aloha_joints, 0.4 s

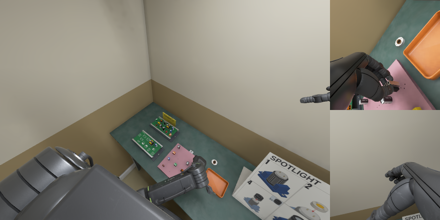R joints 142 62 -113 134 -110 68 -45, 480 -164 582, 46 58 -68, 77 -64 -1, 81, tips 13 -10 103, 18 89 104, 3 90 105, -11 90 102, -24 88 86. L joints -2 0 -41 97 -30 -69 29, 407 2 64, 5 21 -98, -98 20 0, 5, tips 12 -29 104, 20 -46 105, 5 -46 105, -8 -34 48, -18 -34 43. Torso joints 906. Base. Camera 123 37 757, 60 34 -72, 49 -87 0
[-0.027, -0.006, -0.714, 1.688, -0.521, -1.199, 0.506, 0.06, 0.012, -0.029, 0.104, 0.020, -0.046, 0.105, 0.005, -0.046, 0.105, -0.008, -0.034, 0.048, -0.018, -0.034, 0.043, 2.475, 1.078, -1.975, 2.341, -1.927, 1.189, -0.791, 1.00, 0.013, -0.010, 0.103, 0.018, 0.089, 0.104, 0.003, 0.090, 0.105, -0.011, 0.090, 0.102, -0.024, 0.088, 0.086, 0.906, 0.000, 0.000, 0.000]

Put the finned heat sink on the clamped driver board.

[-0.049, 0.114, -0.610, 1.957, -0.375, -1.335, 0.355, 0.00, 0.014, -0.041, 0.100, 0.019, -0.039, 0.103, 0.005, -0.041, 0.102, -0.008, -0.034, 0.047, -0.018, -0.034, 0.043, 2.475, 1.075, -1.975, 2.340, -1.927, 1.189, -0.789, 1.00, 0.013, -0.010, 0.103, 0.018, 0.089, 0.104, 0.003, 0.090, 0.105, -0.011, 0.090, 0.102, -0.024, 0.088, 0.086, 0.906, 0.000, 0.000, 0.000]
